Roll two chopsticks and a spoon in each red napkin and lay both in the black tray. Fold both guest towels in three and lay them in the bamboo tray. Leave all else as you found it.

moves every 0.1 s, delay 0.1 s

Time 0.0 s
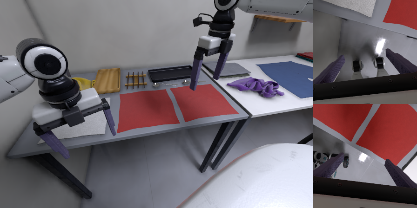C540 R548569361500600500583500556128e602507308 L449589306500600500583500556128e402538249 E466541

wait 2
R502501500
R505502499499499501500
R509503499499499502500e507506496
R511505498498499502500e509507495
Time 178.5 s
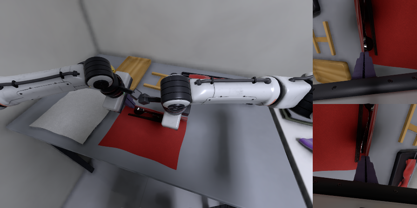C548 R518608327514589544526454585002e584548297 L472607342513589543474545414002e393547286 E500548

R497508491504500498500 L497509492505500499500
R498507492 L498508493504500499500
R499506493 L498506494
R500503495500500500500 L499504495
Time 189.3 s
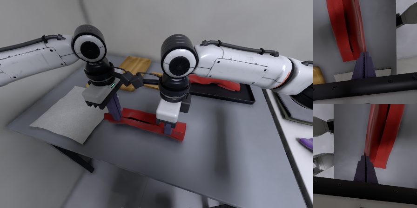C548 R510596307500600500529500596002e583540298 L465596321500600499470499405002e397537290 E500548

R507496521e504495499 L507496522
R507498522 L506498522
R507500522 L506500521
R506503521 L507502521
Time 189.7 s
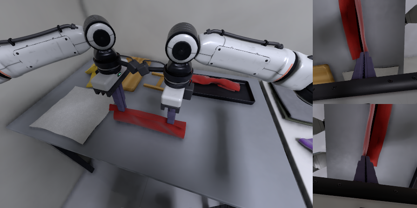C548 R512594315500600500529500596002e584539298 L467595329500600499470499405002e402537293 E500548

R506505521 L507505521
R506508520 L506508520
R506510519 L506510520
R506512519 L506512519
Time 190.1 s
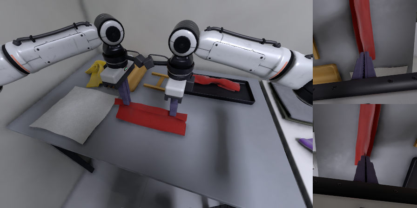C548 R516597325500600499529500596002e584540298 L470597339500600499470499405002e410538297 E500548

R506513518 L505513518
R505515516 L505515516
R504517514 L504517514
R504518513 L504518513
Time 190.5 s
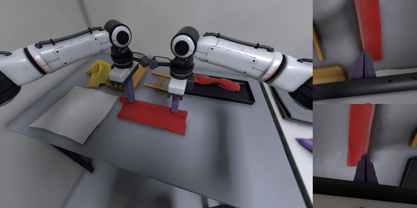C548 R518602332500600500529500596002e584543298 L473602346500600499470499405002e415540298 E500548

R503518512 L504518512
R503518509 L503518509
R502516507 L502516507
R501511505 L501512505
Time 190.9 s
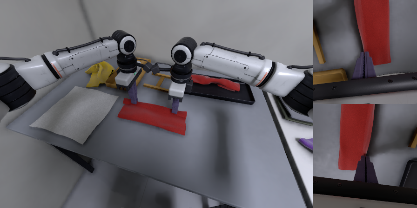C548 R519610337501600500529500596002e583546298 L474610351500600499470499405002e420544299 E500548

R501507502 L501507503
R501503501 L500503501
L500501500
hold
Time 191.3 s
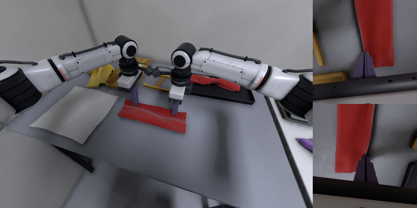C548 R520614338500600500529500596002e583548298 L474614352500600500470500405002e421545299 E500548

hold
hold
R500500500500500500514 L500500500500500500514
hold
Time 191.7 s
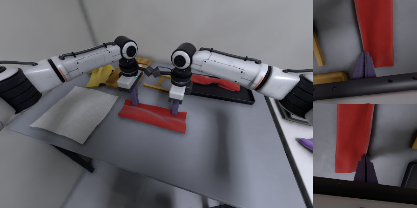C548 R520614338500600500529500596002e583548298 L474614352500600500470500405002e421545299 E500548

hold
hold
hold
hold
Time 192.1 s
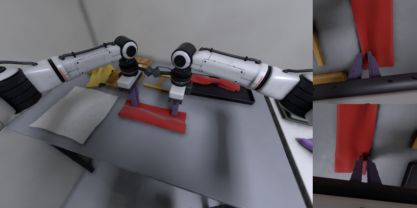C548 R520614338500600500529500596016e583548298 L474614352500600500470500405016e421545299 E500548

hold
hold
hold
hold
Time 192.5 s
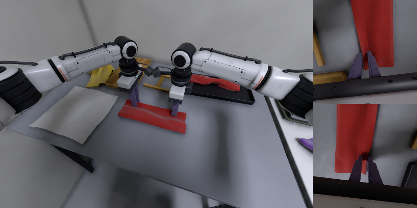C548 R520614338500600500529500596016e583548298 L474614352500600500470500405016e421545299 E500548

hold
L500499501
hold
R500500502 L501499503
